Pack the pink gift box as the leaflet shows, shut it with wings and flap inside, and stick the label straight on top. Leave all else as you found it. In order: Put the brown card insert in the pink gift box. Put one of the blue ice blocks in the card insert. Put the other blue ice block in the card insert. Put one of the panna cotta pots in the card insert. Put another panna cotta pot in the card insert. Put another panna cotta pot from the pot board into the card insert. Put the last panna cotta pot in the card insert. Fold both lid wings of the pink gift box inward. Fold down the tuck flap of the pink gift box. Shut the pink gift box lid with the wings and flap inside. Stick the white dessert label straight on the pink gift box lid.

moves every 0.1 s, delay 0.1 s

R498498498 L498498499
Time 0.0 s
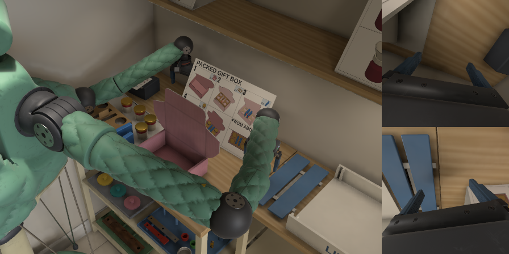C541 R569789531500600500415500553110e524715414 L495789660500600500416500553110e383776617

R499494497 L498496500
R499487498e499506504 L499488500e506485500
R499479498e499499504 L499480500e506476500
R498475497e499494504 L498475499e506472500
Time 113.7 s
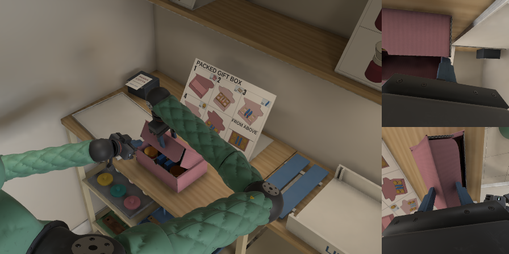C541 R482768540512599512430517430050e551729433 L453786559557545568431483570000e299767492

hold
hold
L500510500
L500512501
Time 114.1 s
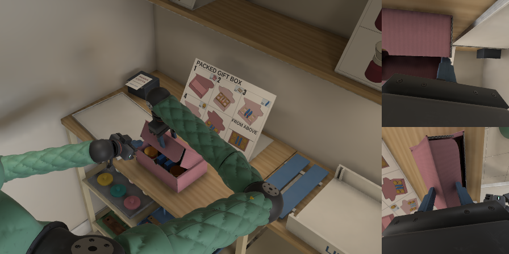C541 R482768540512599512431517430050e551729433 L453786559558545568431483570000e299767492

hold
L499512500
hold
hold
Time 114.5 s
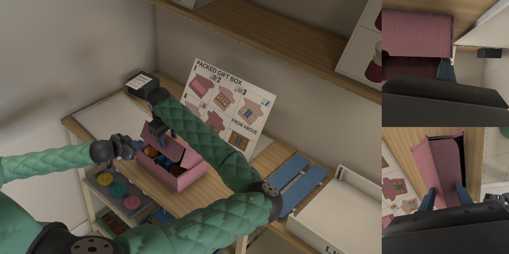C541 R482768540512599512431517430050e551729434 L454787559558544569431483570000e300768491

hold
L498514502
L498517502
L498518503
hold
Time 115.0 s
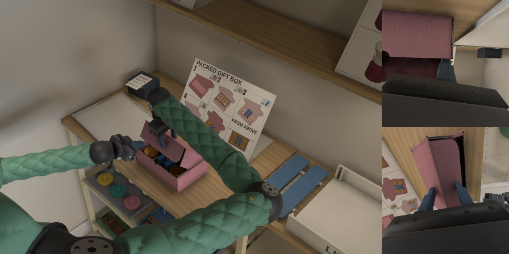C541 R482768540512599512430517430050e551729434 L454787559558543569431483570000e300769491

hold
L498508501
L496497500
L491487498
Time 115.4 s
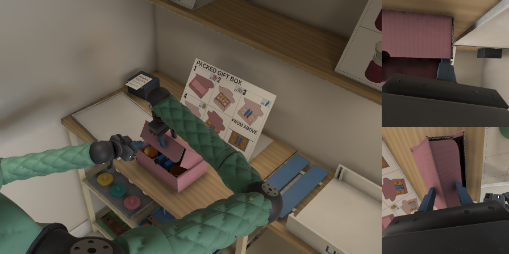C541 R482768540512599512430516430050e551729434 L454787559558544569431483570000e300769491

L485478495e489485507
R499498497501500499497 L478477490e482484504
R499498497501500499496 L474481489500499500500
R498501497503500498508 L476487499497497498500
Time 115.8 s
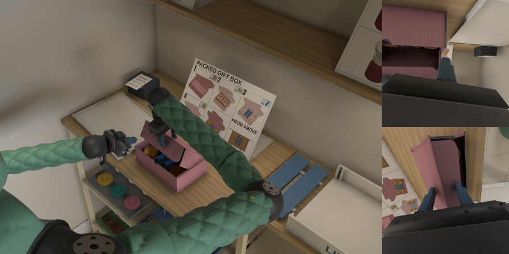C541 R482769541512599512431517430050e551729433 L446780557557546568430483570000e293764492

R498504497504500496500 L483492512495494495500
R498506497504500495500e498499503 L491496520494492494500
L497498513
L501498504499498499500
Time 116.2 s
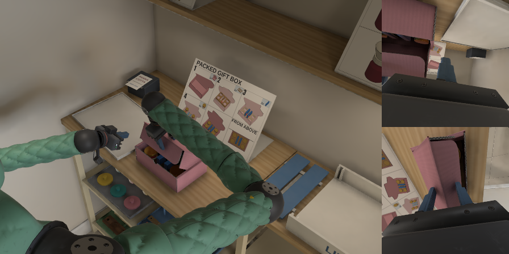C541 R481770540518597517431524431049e551728433 L440777562554547570424493564000e289763491

hold
R500498498 L500498498
L499498498500501500500
R501499499
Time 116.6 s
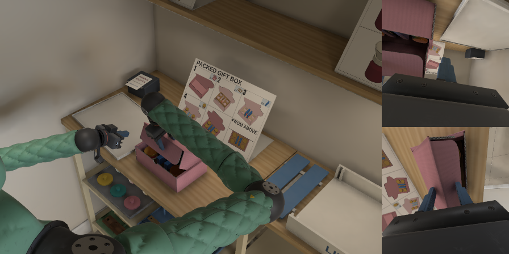C541 R481770540518597517432524431049e552728433 L440777563554547570423493564000e289763491

hold
hold
R499505497504500497500 L499499523494492493510
R498510496508500493500 L497499546488484486507
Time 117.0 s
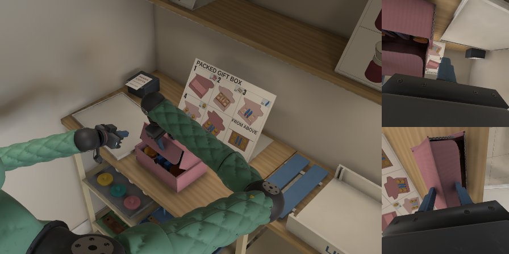C541 R481770540518597517431524431049e552728433 L440777562554548569424493564000e289762491

R498511495508500493500 L497499547487484486500e526511504
R498509496506500494500 L497498539489486488500e523507505
R498508496505500495500 L496497535491487488505e523507504
R499506496505500495500 L496497533492488488508
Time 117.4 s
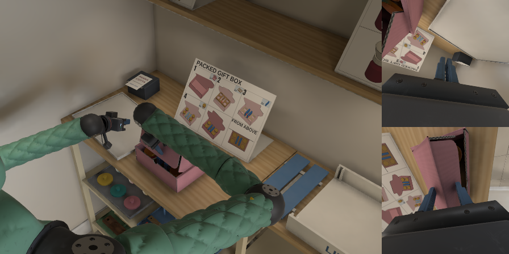C541 R480774538526593526434537435049e552730432 L438777582548550572413519545004e297767491

R500504497 L495497534492488488500
R500501498 L495497535492488488504
L496497534493488488500
L495496535493487488504e528504505
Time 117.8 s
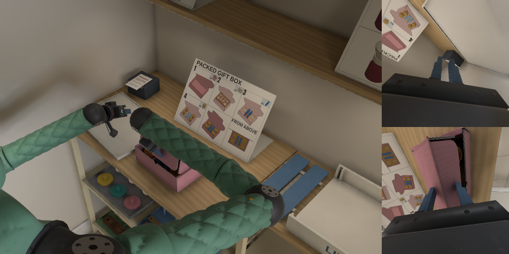C541 R479776538530590530436543436049e552731431 L436777597544551573412540525016e305770492

L495496534493487488500e528502506
L495496535493487488503
L495497534494488488500
L495497534494488487503
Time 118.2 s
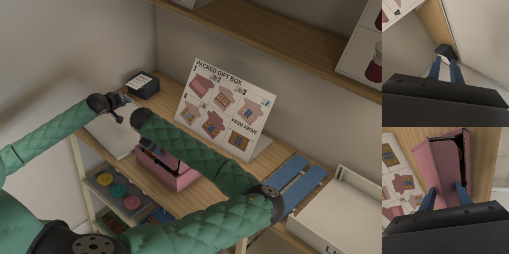C541 R479776538530590530436543436049e552730431 L434776613540552576418557503023e315772493

L494497533495488486500
L495496533495488486500e532498508
L495495532495488487500e531495509
L494494532496488487503e533494509
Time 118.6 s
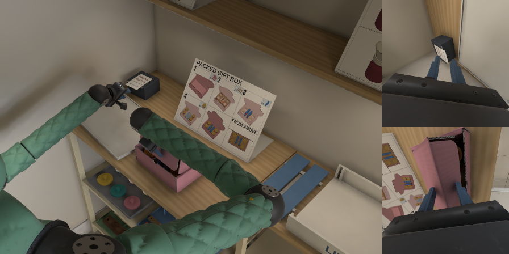C541 R479776538530590530436543436049e552731431 L431775630536551578435574482026e326772495

L494495531496488486500e534493508
L494495530496488486500e534491509
L494496528497489488500
L494499524497490489500
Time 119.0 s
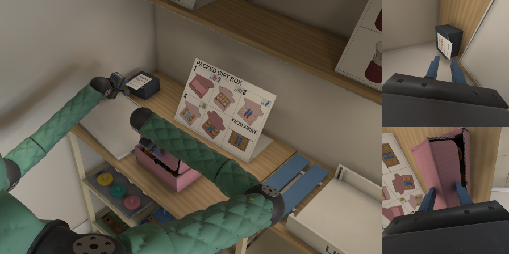C541 R479776538530590530436543436049e552730431 L429774645533550580456583467029e337770498

L496502519498492491500
L497507513499494494500
L498510505
L499509501
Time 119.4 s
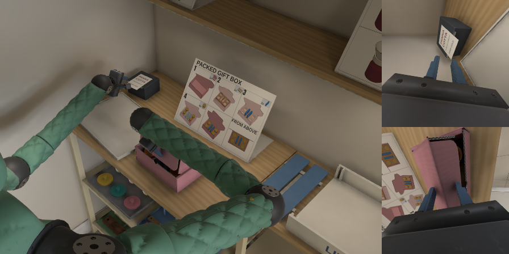C541 R479776538530590530436543436049e552730431 L427777653530549582469586460029e346769499

L499508499500499500500
L500506498
L500504498
hold
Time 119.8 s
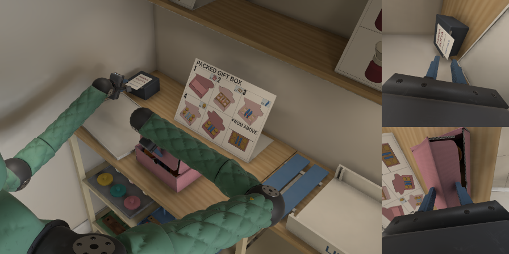C541 R479776538530590530436543436049e552730431 L427781653529549582470586460029e347770498

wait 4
L501498499
hold
hold
L500498498
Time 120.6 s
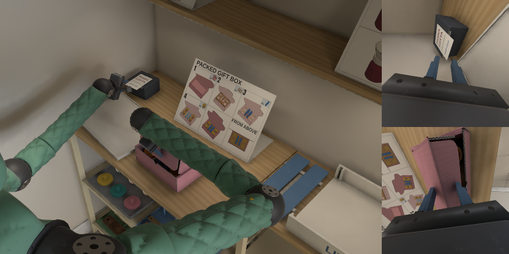C541 R479776538530590530436543436049e552730431 L427781653529549582470586460029e347770498

hold
R501500499 L500498499501500500500
R501502500502500498500 L501501501504500498500
R501505502503500496500 L503505503507500495500
R500506502504500495500 L503507504508500494500
R499506502504500495500 L503506505509501493500
